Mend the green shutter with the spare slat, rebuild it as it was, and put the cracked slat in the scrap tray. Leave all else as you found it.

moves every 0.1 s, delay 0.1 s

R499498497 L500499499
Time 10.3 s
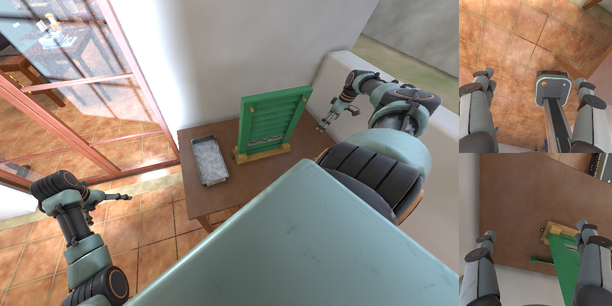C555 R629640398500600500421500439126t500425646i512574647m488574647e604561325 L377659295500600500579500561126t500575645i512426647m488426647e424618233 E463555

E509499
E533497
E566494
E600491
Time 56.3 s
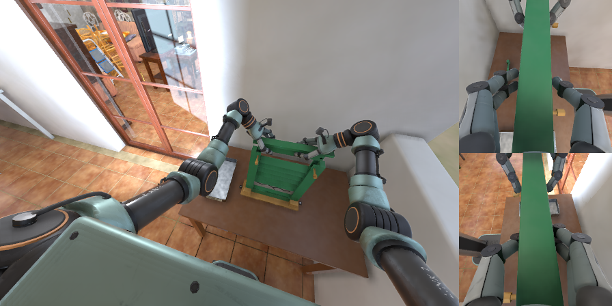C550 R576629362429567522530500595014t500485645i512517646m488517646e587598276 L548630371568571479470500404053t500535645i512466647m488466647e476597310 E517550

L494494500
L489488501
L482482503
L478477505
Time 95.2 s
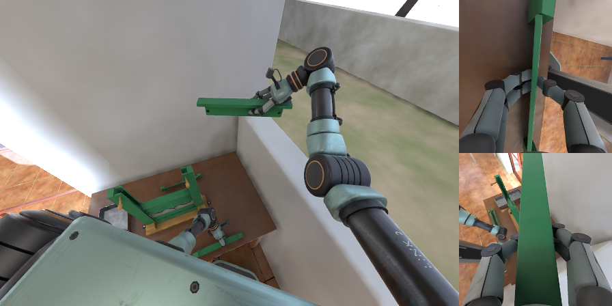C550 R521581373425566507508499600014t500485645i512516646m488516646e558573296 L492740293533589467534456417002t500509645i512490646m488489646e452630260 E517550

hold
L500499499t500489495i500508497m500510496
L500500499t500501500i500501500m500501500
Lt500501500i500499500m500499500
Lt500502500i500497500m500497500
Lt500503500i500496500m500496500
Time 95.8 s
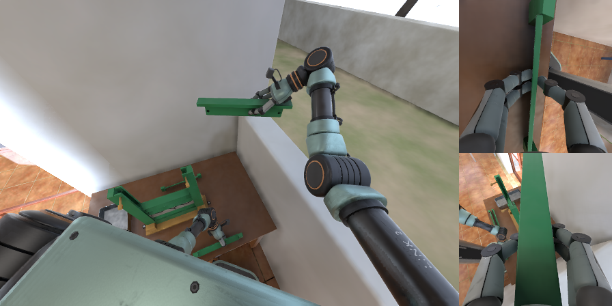C550 R521581373425566507508499600014t500485645i512516646m488516646e558573296 L492740293533589467535457417005t500511646i512489646m488488647e452630261 E517550

L500498500t500509500i500492500m500492500
L498491503t500509500
L495482508i500496500
L488474511i500498500
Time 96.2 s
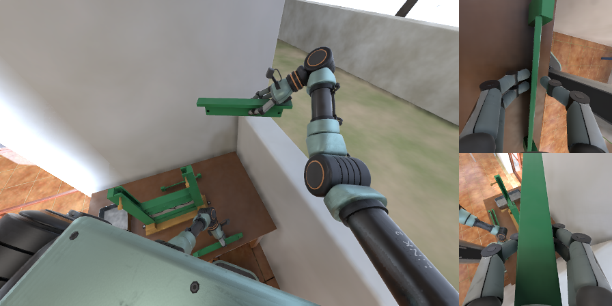C550 R521581373425566507508499600014t500485645i512516646m488516646e558573296 L491739294533589467534457417019t500518646i512482646m488482647e452630260 E517550

L479469512500499499500
L467467511500499497500
L458468508499499496500
L454467507499499497500
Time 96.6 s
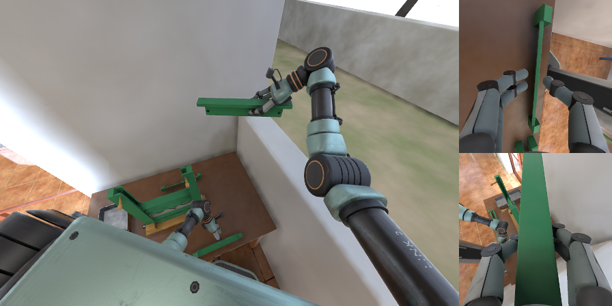C550 R521581373425566507508499600014t500485645i512516646m488516646e558573296 L483727299534588468535456417024t500521646i512480646m488480647e444631254 E517550

L455465508499499497500
L458464508499499497500
L459462508
L461460509
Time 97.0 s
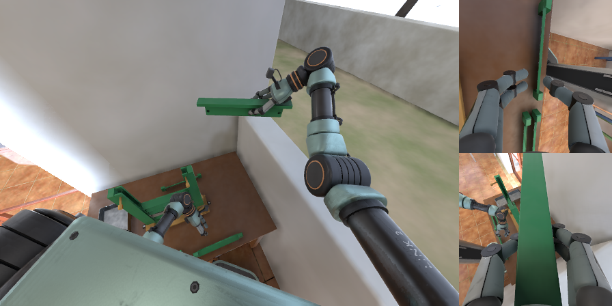C550 R521581373425566507508499600014t500485645i512516646m488516646e558573296 L465713303539586468534454418024t500521646i512480646m488480647e426629251 E517550

L463458510
L466458512
L468458514499500500500
L468457517499501500500
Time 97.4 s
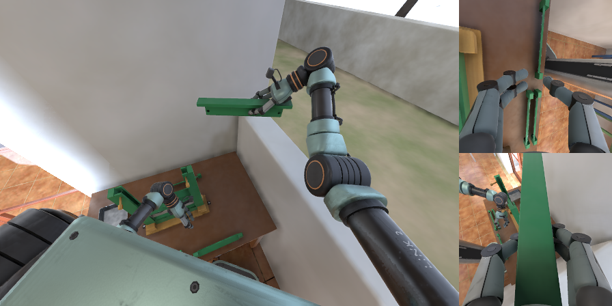C550 R521581374425566507508499600014t500485645i512516646m488516646e558573296 L450696307539586468534454418024t500521646i512480646m488480647e406621253 E517550

L470458520499501501500
L472460526500501502500
L475464532501501502500
L476473538
